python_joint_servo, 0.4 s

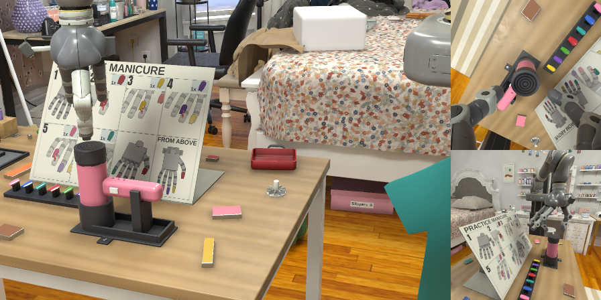R joints -38 62 -27 61 7 74 44, 689 300 222, 0 1 -100, 60 -80 -1, 70, tips 0 -47 176, 30 125 157, 0 45 178, -30 125 157. Torso joints 884. Base. Camera -10 1156 558, 41 -84 -35, -90 -43 -2
arm.servo_j([-0.669, 1.087, -0.472, 1.067, 0.128, 1.294, 0.766])
arm.gripper.move(0.070)
arm.move_thumb(0.000, -0.047, 0.176)
arm.move_index(0.030, 0.125, 0.157)
arm.move_middle(0.000, 0.045, 0.178)
arm.move_ring(-0.030, 0.125, 0.157)
torso.move(0.884)
base.move(0.000, 0.000, 0.000)

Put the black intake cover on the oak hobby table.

arm.servo_j([-0.676, 1.086, -0.471, 1.070, 0.127, 1.291, 0.767])
arm.move_index(0.030, 0.125, 0.156)
arm.move_middle(0.000, 0.046, 0.178)
arm.move_ring(-0.030, 0.124, 0.157)
base.move(0.000, 0.000, -0.003)
